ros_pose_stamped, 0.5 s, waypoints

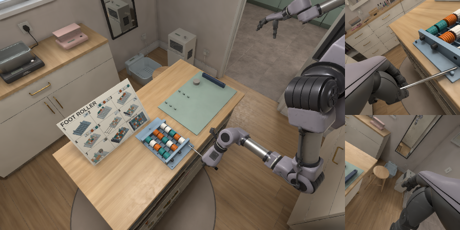R 487 -386 1201, 0 0 -100, 100 0 0, 96, tips 15 -12 123, 26 105 124, 5 106 125, -16 106 122, -40 102 103. L 199 364 882, 14 -12 -98, 14 -98 14, 0, tips 14 -39 124, 21 -54 125, 5 -53 124, -12 -41 60, -27 -38 55. Base. Camera 11 747 1837, 45 -37 -81, -63 -78 0
right_pose: {position: {x: 0.4872, y: -0.3861, z: 1.2008}, orientation: {x: 0.707, y: 0.707, z: 0.000, w: 0.000}}
right_gripper: {position: 0.0960}
right_thumb: {thumb_x: 0.0150, thumb_y: -0.0121, thumb_z: 0.1231}
right_index: {index_x: 0.0259, index_y: 0.1054, index_z: 0.1244}
right_middle: {middle_x: 0.0050, middle_y: 0.1063, middle_z: 0.1253}
right_ring: {ring_x: -0.0161, ring_y: 0.1062, ring_z: 0.1217}
right_little: {little_x: -0.0397, little_y: 0.1020, little_z: 0.1032}
left_pose: {position: {x: 0.1989, y: 0.3640, z: 0.8824}, orientation: {x: 0.993, y: 0.074, z: 0.067, w: 0.065}}
left_gripper: {position: 0.0000}
left_thumb: {thumb_x: 0.0144, thumb_y: -0.0392, thumb_z: 0.1243}
left_index: {index_x: 0.0210, index_y: -0.0541, index_z: 0.1254}
left_middle: {middle_x: 0.0050, middle_y: -0.0528, middle_z: 0.1244}
left_ring: {ring_x: -0.0115, ring_y: -0.0410, ring_z: 0.0602}
left_little: {little_x: -0.0273, little_y: -0.0384, little_z: 0.0547}
base: {forward: 0.0000, left: 0.0000, turn_left: 0.000}

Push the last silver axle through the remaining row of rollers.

right_thumb: {thumb_x: 0.0150, thumb_y: -0.0120, thumb_z: 0.1231}
left_pose: {position: {x: 0.1990, y: 0.3642, z: 0.8827}, orientation: {x: 0.993, y: 0.074, z: 0.067, w: 0.065}}
left_gripper: {position: 0.0050}
left_thumb: {thumb_x: 0.0146, thumb_y: -0.0351, thumb_z: 0.1243}
left_index: {index_x: 0.0211, index_y: -0.0571, index_z: 0.1253}
left_middle: {middle_x: 0.0050, middle_y: -0.0562, middle_z: 0.1244}
left_ring: {ring_x: -0.0115, ring_y: -0.0423, ring_z: 0.0595}
left_little: {little_x: -0.0275, little_y: -0.0383, little_z: 0.0548}
base: {forward: -0.0001, left: 0.0000, turn_left: 0.000}
